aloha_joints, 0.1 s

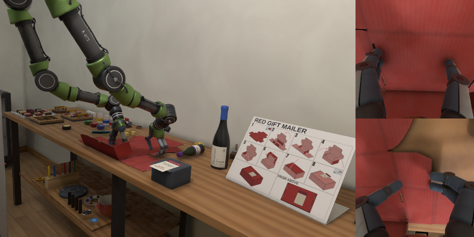R joints 4 27 41 47 -78 67, 597 -162 22, 5 11 -99, 7 -99 -10, 51, tips 0 -32 130, 12 36 132, -12 36 132. L joints -14 11 66 41 -70 93, 505 42 16, 1 0 -100, 1 -100 0, 126, tips 0 75 146, 12 -74 147, -12 -74 147. Torso joints 792. Base. Camera -256 -1222 463, 67 72 -19, 74 -67 7
[-0.252, 0.190, 1.156, 0.716, -1.221, 1.615, 1.00, 0.000, 0.075, 0.146, 0.012, -0.074, 0.147, -0.012, -0.074, 0.147, 0.065, 0.474, 0.723, 0.821, -1.361, 1.170, 0.40, 0.000, -0.032, 0.130, 0.012, 0.036, 0.132, -0.012, 0.036, 0.132, 0.792, 0.000, 0.000, 0.000]

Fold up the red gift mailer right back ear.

[-0.250, 0.188, 1.126, 0.727, -1.209, 1.595, 0.92, 0.000, 0.071, 0.147, 0.012, -0.072, 0.147, -0.012, -0.063, 0.150, 0.019, 0.404, 0.947, 0.810, -1.444, 1.310, 0.28, 0.000, -0.032, 0.129, 0.012, 0.029, 0.130, -0.012, 0.028, 0.131, 0.791, 0.000, 0.000, 0.000]
